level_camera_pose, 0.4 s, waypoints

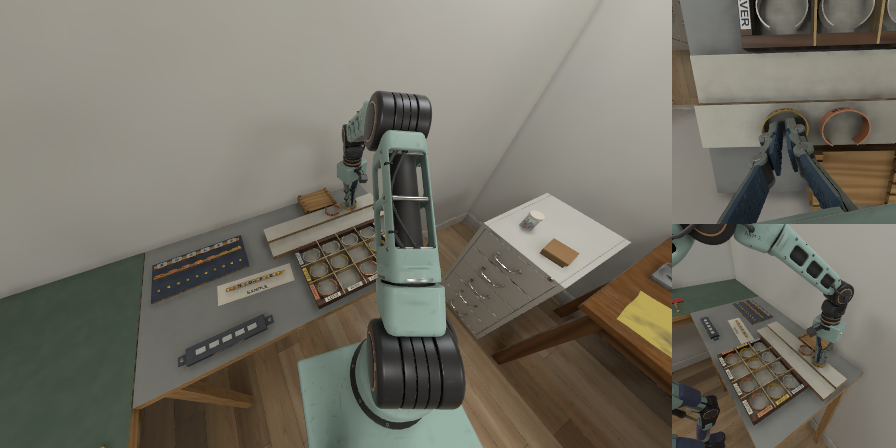R 57 625 674, 1 100 -1, -77 0 -64, 7. Camera 683, 0 75 66, 100 0 0
R514656418501600499423500436007

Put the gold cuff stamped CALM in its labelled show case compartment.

R514657418501600499423500436035
